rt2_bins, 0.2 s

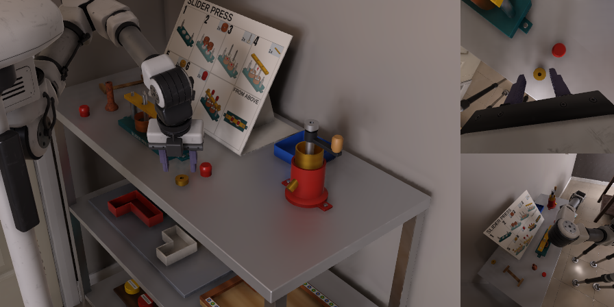R 500 -168 50, 23 17 -96, 58 -82 -1, 48. Base. Camera -301 -924 745, 68 52 -52, 61 -79 -1

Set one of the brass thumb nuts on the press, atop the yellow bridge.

0 128 127 117 128 128 128 143 128 128 128
